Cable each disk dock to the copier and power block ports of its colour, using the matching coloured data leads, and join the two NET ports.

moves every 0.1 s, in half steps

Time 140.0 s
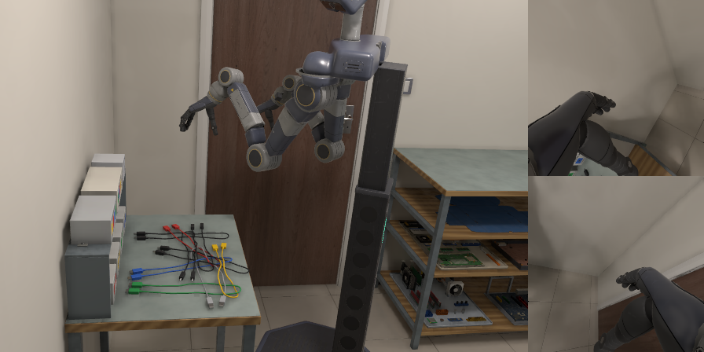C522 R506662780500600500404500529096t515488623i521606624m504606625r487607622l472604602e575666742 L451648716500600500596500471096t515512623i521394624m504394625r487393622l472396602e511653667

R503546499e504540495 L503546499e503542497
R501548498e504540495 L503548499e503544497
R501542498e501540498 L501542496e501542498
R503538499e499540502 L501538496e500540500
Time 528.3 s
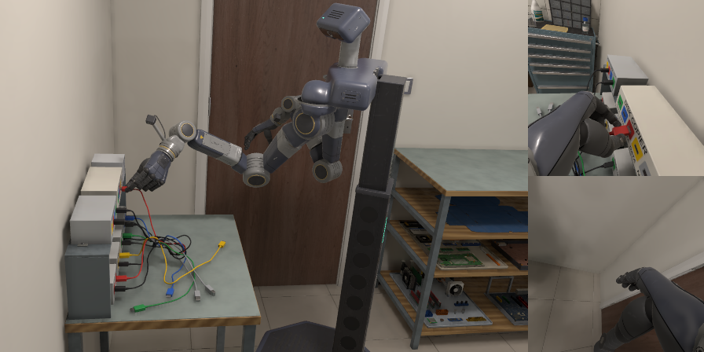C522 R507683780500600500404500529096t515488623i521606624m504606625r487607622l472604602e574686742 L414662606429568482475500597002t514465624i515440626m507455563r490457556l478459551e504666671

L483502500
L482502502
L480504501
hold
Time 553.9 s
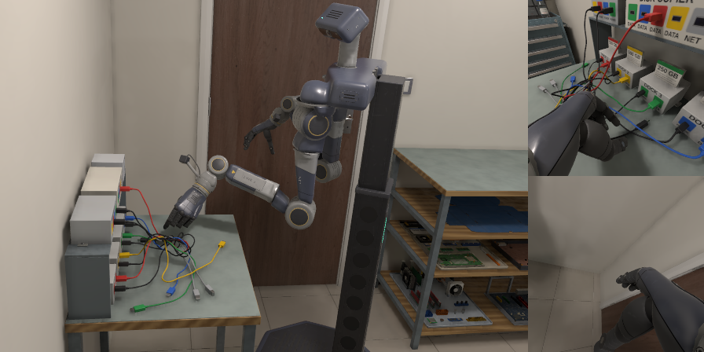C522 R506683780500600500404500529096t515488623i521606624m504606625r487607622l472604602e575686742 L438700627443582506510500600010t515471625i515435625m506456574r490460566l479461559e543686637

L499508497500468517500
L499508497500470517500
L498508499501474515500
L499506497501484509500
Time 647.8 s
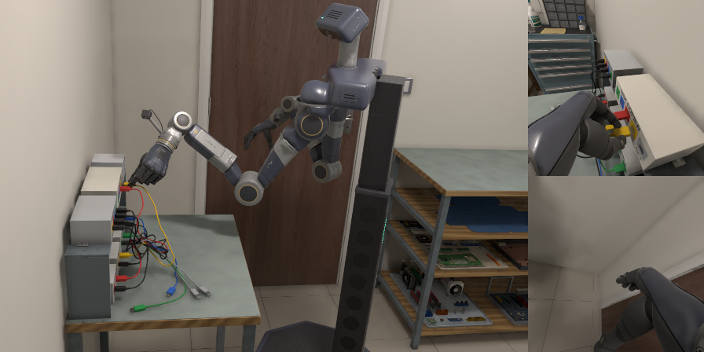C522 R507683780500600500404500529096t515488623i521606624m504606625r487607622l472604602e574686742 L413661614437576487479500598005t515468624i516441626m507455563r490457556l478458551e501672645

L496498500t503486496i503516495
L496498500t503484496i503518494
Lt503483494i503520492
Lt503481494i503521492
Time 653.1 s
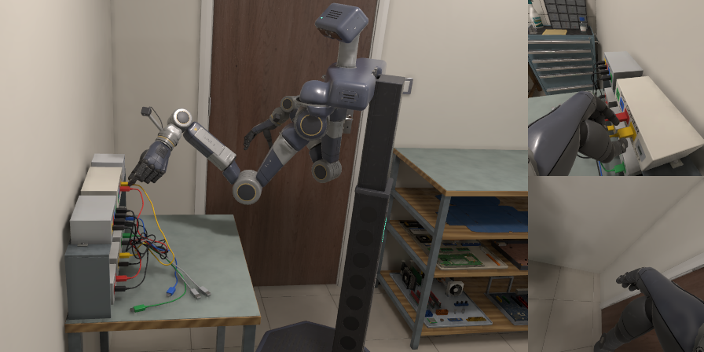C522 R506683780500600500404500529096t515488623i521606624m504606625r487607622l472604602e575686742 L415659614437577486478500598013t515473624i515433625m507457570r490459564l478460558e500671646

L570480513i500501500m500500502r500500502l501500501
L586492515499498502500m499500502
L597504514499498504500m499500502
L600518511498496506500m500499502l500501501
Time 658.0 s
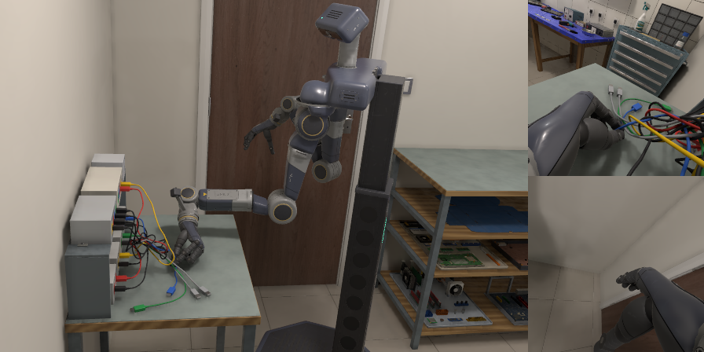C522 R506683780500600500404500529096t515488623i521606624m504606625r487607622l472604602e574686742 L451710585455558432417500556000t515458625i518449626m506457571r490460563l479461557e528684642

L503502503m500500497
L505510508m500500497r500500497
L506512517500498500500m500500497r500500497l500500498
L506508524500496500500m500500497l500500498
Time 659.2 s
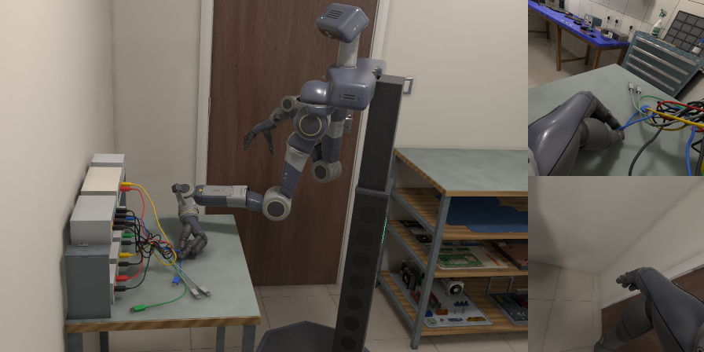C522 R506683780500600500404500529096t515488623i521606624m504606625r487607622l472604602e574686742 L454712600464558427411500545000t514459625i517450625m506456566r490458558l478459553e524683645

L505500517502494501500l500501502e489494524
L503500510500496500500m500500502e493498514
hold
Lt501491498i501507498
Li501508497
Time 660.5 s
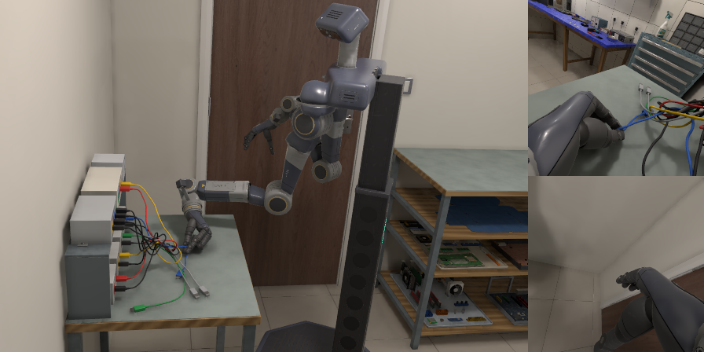C522 R506683780500600500404500529096t515488623i521606624m504606625r487607622l472604602e574686742 L457711609466558426409500542000t514459626i517450625m506456567r490459560l479460555e525682656

L509498522t501490497e507494528
L509498521t502488497i502509497r500499499l500499499e507494528
L509498516i502509497m500500499r500499498e505494521
Lt502486496i502510496m500500498l500499498e503496510
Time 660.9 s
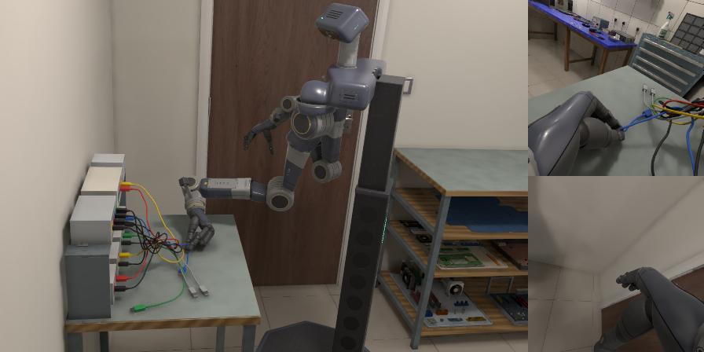C522 R506683780500600500404500529096t515488623i521606624m504606625r487607622l472604602e574686742 L459711613466558426409500542000t514459626i518450625m506456567r490458559l478459554e527681661

Lt501485495i501512495m500500497r500499498l500499498
Lm500500497r500499498
Lt502486496m500499498r500499498l500499498
Lm500499498
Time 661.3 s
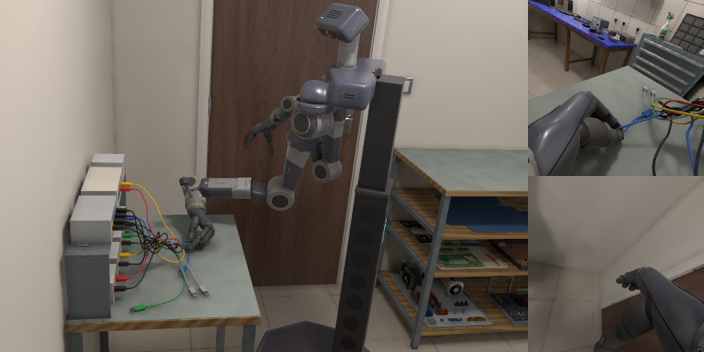C522 R506683780500600500404500529096t515488623i521606624m504606625r487607622l472604602e575686742 L459711613466558426409500542000t513458625i517449625m506456564r490457557l478458552e527681661

L502488501
L503474499500502500500r500500499
L504466500500504500500
L505462498500504500500
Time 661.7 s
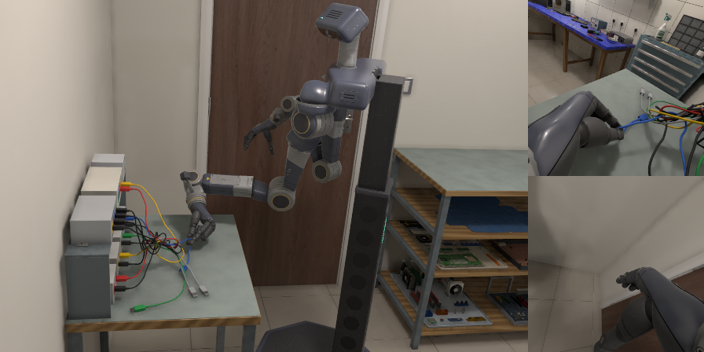C522 R506683780500600500404500529096t515488623i521606624m504606625r487607622l472604602e575686742 L459705613464559427410500544000t513458626i517449626m506455563r490457556l478458551e528681661

L503460497500504500500e504500506
L501458498499504502500e503496516
L497458501499504502500e499494521
L496460500498504499500e496492522
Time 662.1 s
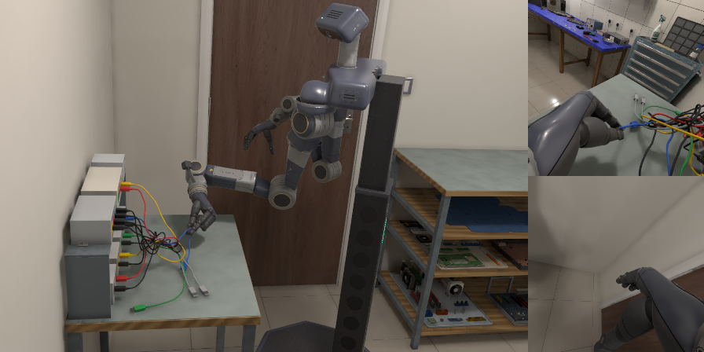C522 R506683780500600500404500529096t515488623i521606624m504606625r487607622l472604602e574686742 L458696613462558428412500547000t513458626i517449626m506455563r490457556l478458551e529681663

L496460500498504499500e495492519
L496460500500504500500
L494460500500504500500
L491460501499504502500
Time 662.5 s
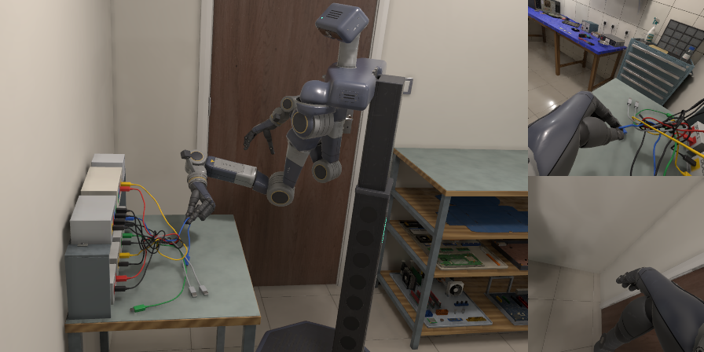C522 R506683780500600500404500529096t515488623i521606624m504606625r487607622l472604602e574686742 L457689613460559429413500550000t513458626i517449626m506455563r490457556l478458551e527679666

L490464503499504502500
L493470502e487490517
L497480501e492490516
hold
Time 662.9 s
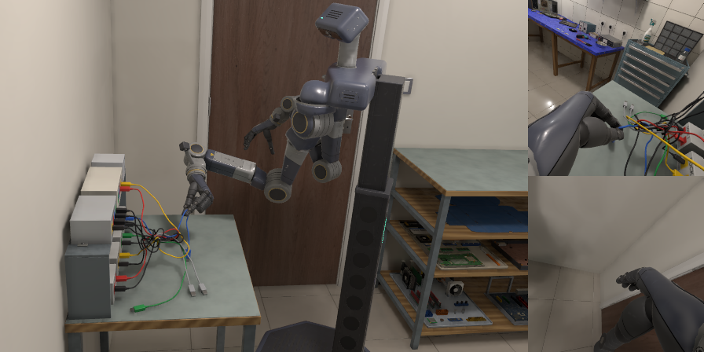C522 R506683780500600500404500529096t515488623i521606624m504606625r487607622l472604602e574686742 L455682614458558430414500551000t513458626i517449626m506455563r490457556l478458551e525678669

hold
hold
hold
hold
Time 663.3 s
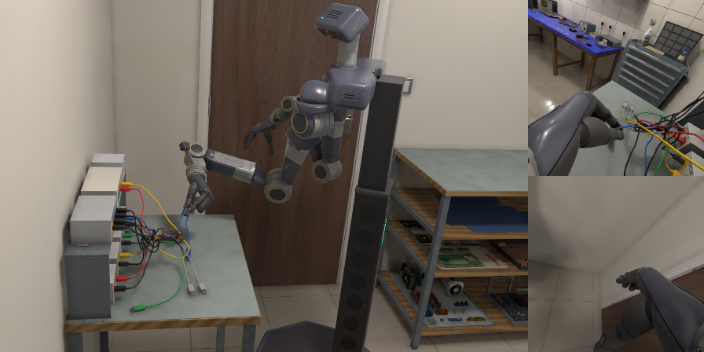C522 R506683780500600500404500529096t515488623i521606624m504606625r487607622l472604602e575686742 L455682614458558430414500551000t513458626i517449626m506455563r490457556l478458551e525678669

L501500498
hold
hold
L497490503
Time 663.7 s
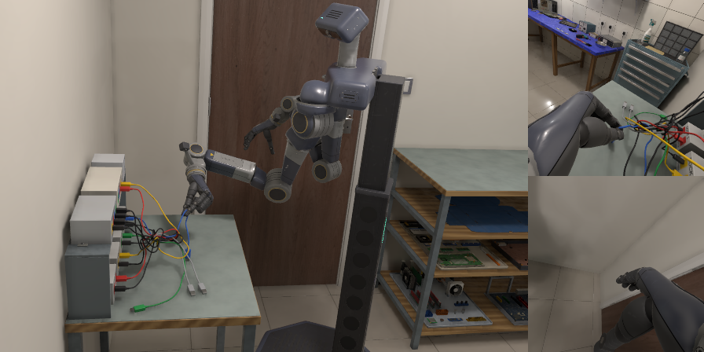C522 R506683780500600500404500529096t515488623i521606624m504606625r487607622l472604602e575686742 L455682614458558430414500551000t513458626i517449626m506455563r490457556l478458551e525678669

L492480505500498500500
L484482509
L478486513500496500500
L476492513
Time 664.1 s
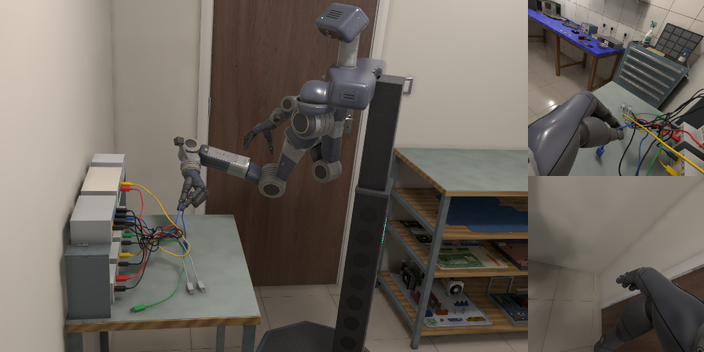C522 R506683780500600500404500529096t515488623i521606624m504606625r487607622l472604602e575686742 L451679616460558429413500549000t513458626i517449626m506455563r490457556l478458551e520675672

L476498513500496500500
L479500511
L483502511
L494512504
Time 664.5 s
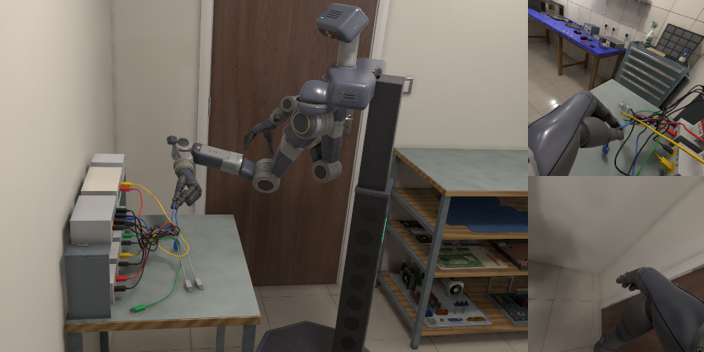C522 R506683780500600500404500529096t515488623i521606624m504606625r487607622l472604602e575686742 L446680618461558428412500548000t513458626i517449626m506455563r490457556l478458551e515671674

L503522499
L509528493500498500500
L512528490
L516528487
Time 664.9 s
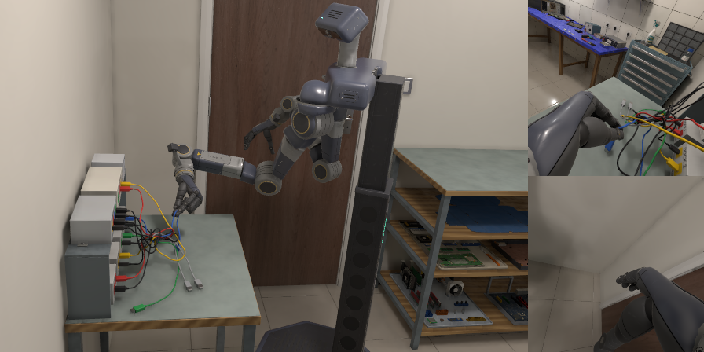C522 R506683780500600500404500529096t515488623i521606624m504606625r487607622l472604602e575686742 L447686617462558428412500547000t513458626i517449626m506455563r490457556l478458551e516673672

L520524486500502500500
L525520484500508500500
L528516481502512501500
L529514479502514501500
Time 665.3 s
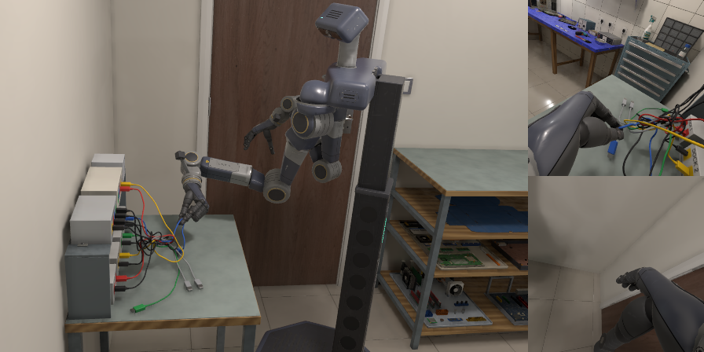C522 R507683780500600500404500529096t515488623i521606624m504606625r487607622l472604602e575686742 L452690613457558431415500553000t513458626i517449626m506455563r490457556l478458551e524678668

L527514478500514500500
L527514478500514500500
L527514478500514500500
L527516478500514500500
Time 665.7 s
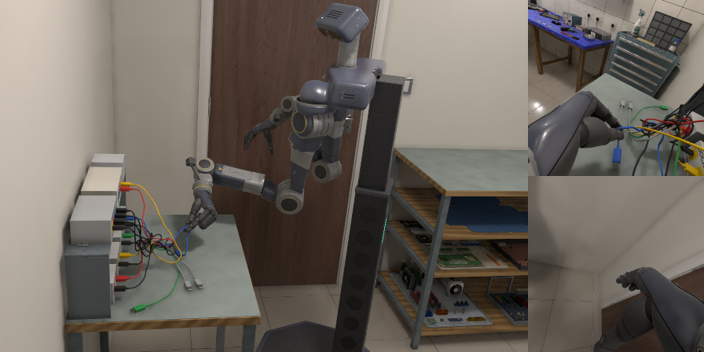C522 R506683780500600500404500529096t515488623i521606624m504606625r487607622l472604602e575686742 L458694609450558436421500562000t513458626i517449626m506455563r490457556l478458551e535683660

L525518479500514500500
L523518479500514500500
L524518477500514500500
L522520476500514500500
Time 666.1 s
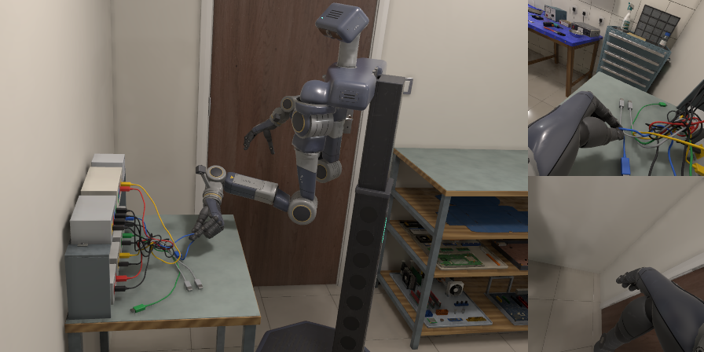C522 R506683780500600500404500529096t515488623i521606624m504606625r487607622l472604602e575686742 L462698604443558442429500570000t513458626i517449625m506455563r490457556l478458551e545686647

L521520478500516500500
L520518480500516500500
L517516483500512500500
L512510492501508498500
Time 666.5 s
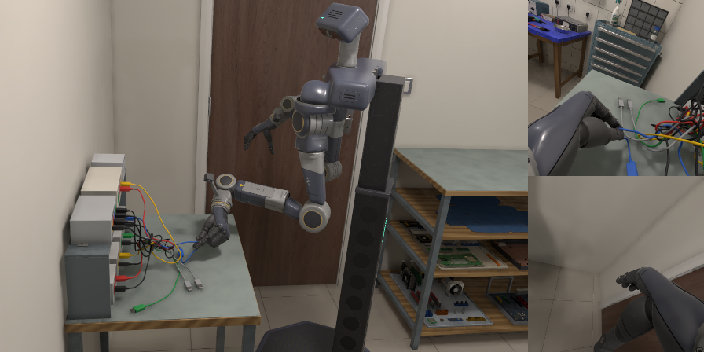C522 R507683780500600500404500529096t515488623i521606624m504606625r487607622l472604602e574686742 L466702600437558448437500577000t513458626i517449625m506455563r490457556l478458551e554685631

L505502498
hold
hold
L499504497
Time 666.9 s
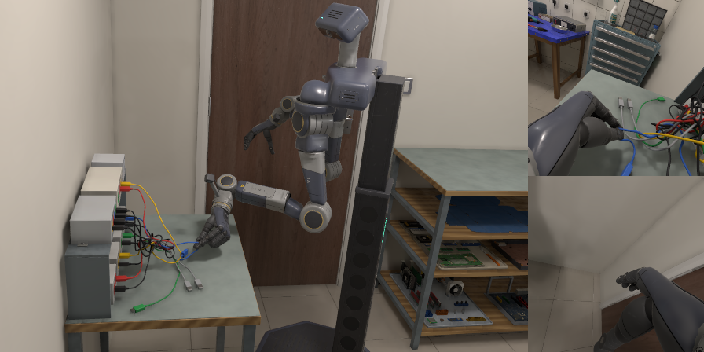C522 R506683780500600500404500529096t515488623i521606624m504606625r487607622l472604602e574686742 L466702600437558449437501578000t513458626i517449625m506455563r490457556l478458551e554685630

L495508496t502493498i501506498m500500502r500501502l500501501
L495510496t502505499i499495500m500501507r500501503l501502505
L494510498t502513499i499486500r500502508l501503506
Lt502515499i498485500m500502508r500501505l501502507
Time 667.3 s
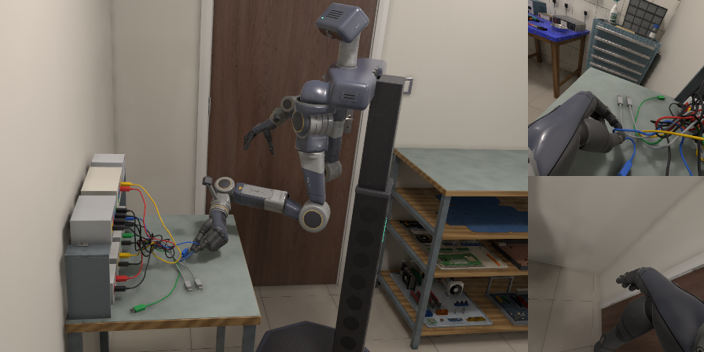C522 R506683780500600500404500529096t515488623i521606624m504606625r487607622l472604602e574686742 L464705600437558449437501578001t515464625i516442625m506456569r490459561l479461556e554685632

Lt501511499i499489500
L508498503m500501504r500500502l500500502
L513498505i500499500m500500502l500500501
L519496507r500500502e506496472
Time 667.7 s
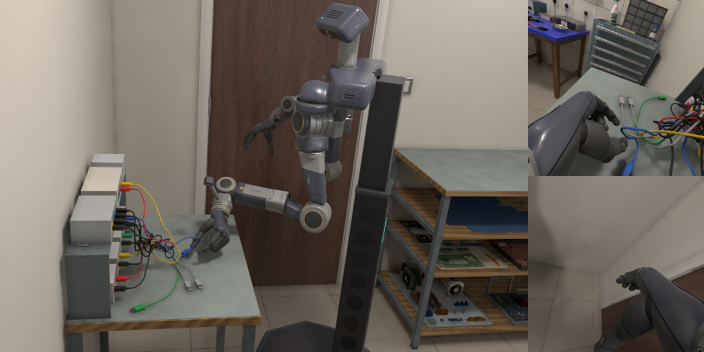C522 R506683780500600500404500529096t515488623i521606624m504606625r487607622l472604602e574686742 L466705600437559449437501578011t515472624i515434625m506457574r490459564l478461559e554685630

L523494508r500500502
L526488510503508499500
L530482511503518497500
L529476508505528493500e542474443
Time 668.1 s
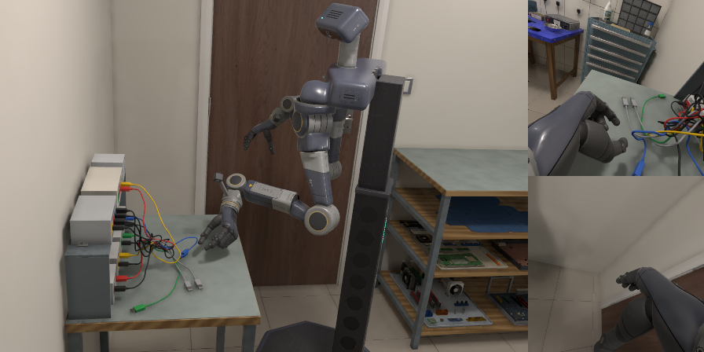C522 R506683780500600500404500529096t515488623i521606624m504606625r487607622l472604602e574686742 L471701603433560456445500584012t515472624i515434625m506457574r490459566l478461559e558682619

L525472507505534491500e553472455
L521470506505536491500e549468454
L516472504504536489500e543462448
L511478500504536489500e536456447
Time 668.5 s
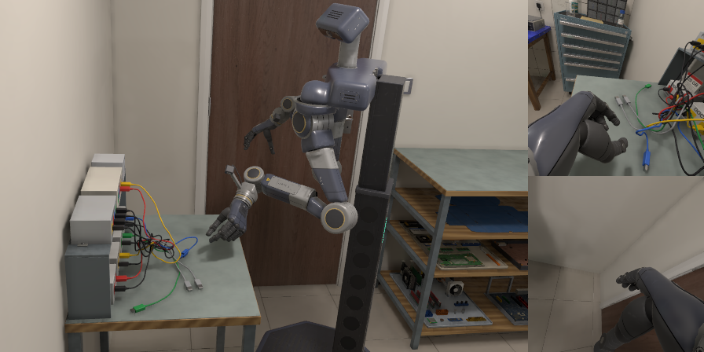C522 R507683780500600500404500529096t515488623i521606624m504606625r487607622l472604602e574686742 L475696605430566475467500594012t515472624i515434625m506457574r490459566l478461559e569675608

L507484498503532491500e533456450
L505490498501520496500
hold
L502498501500500500500
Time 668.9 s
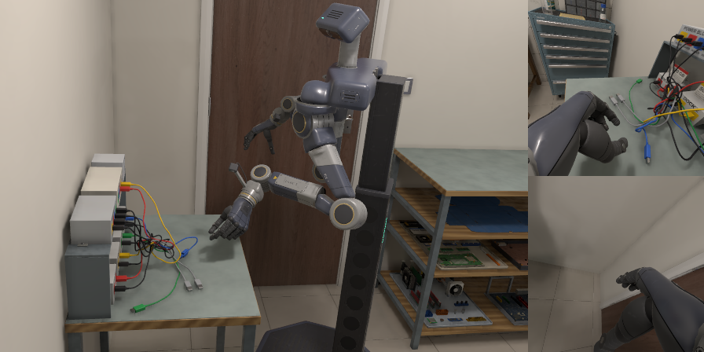C522 R507683780500600500404500529096t515488623i521606624m504606625r487607622l472604602e574686742 L476694605429570487482500598012t515472624i515434625m506457574r490459566l478461559e574668601

hold
L500500500
L500500500500498500500t500498500i500502500
L498500506501486498500t500497499i500504499m500500499
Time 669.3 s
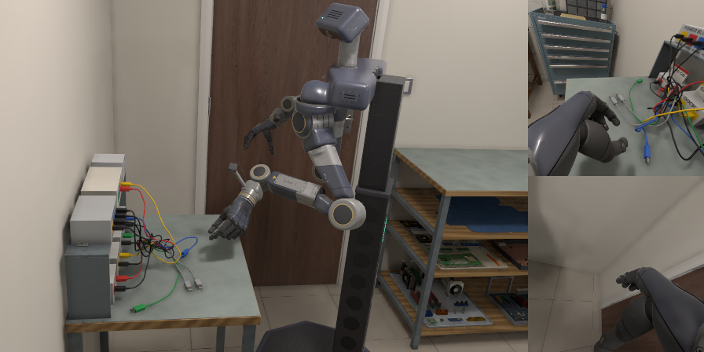C522 R506683780500600500404500529096t515488623i521606624m504606625r487607622l472604602e574686742 L476694605430570487482500598011t515472624i515434625m506457574r490459566l478461559e573669601

L493502512500472496500t500498500i500502500m500499500
L489504517500466494500t500498500i500503499
L487504523502464494500t500500501i500499501m500500501
L487504525501464496500t500498500i500503500m499500500
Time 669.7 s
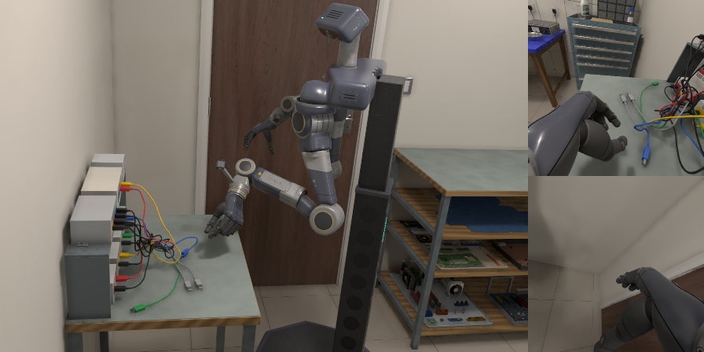C522 R506683780500600500404500529096t515488623i521606624m504606625r487607622l472604602e574686742 L473695609439573469455500589008t516470624i515437625m507456574r490459566l478461559e562681618

L486506527503466497500t500501500i500499500
L481510527504466495500
L476512525504466495500t499501500
L471516521504466495500
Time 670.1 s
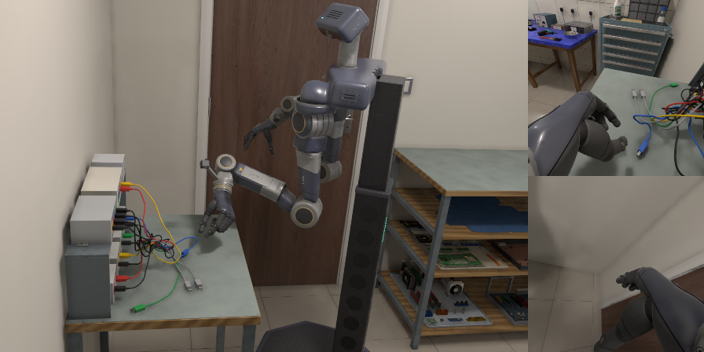C522 R506683780500600500404500529096t515488623i521606624m504606625r487607622l472604602e574686742 L469698614452576457433500575009t515470624i516437625m506456574r490459566l478461559e548686641

L467520515503466497500
L468520507503466497500
L468518499505466498500e426474575
L472516494505466498500e426466569
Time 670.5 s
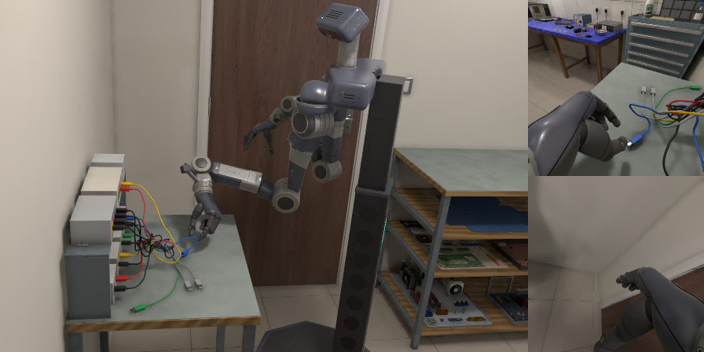C522 R506683780500600500404500529096t515488623i521606624m504606625r487607622l472604602e575686742 L462703615467579448416500554009t515470624i516437625m506456574r490459566l478461559e532682660

L477514494505466498500e425462558
L479512492504466500500e425458547
L483508494504468500500e429456536
L487506495503480499500e451466523
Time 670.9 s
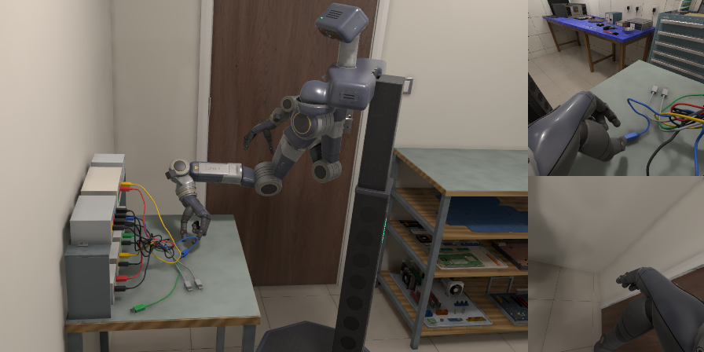C522 R506683780500600500404500529096t515488623i521606624m504606625r487607622l472604602e574686742 L458705614481581445406500533009t515470624i516437625m506456574r490459566l478461559e516673671

L491506495e474480512
L497502497502498501500
hold
L503500499
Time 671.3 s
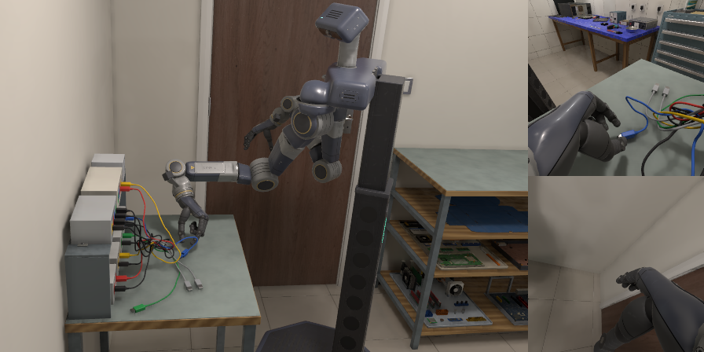C522 R507683780500600500404500529096t515488623i521606624m504606625r487607622l472604602e575686742 L456706613483582445405500530009t515470624i516437625m506456574r490459566l478461559e512670673

hold
hold
L500508494
L500518487499502502500
L499524485
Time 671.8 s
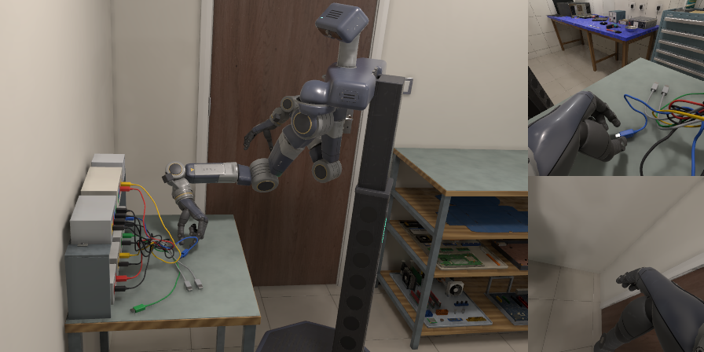C522 R506683780500600500404500529096t515488623i521606624m504606625r487607622l472604602e575686742 L456708612482581445405500531009t515470624i516437625m506456574r490459566l478461559e512671672

L497524484500502500500
L497520486
L500514489
hold
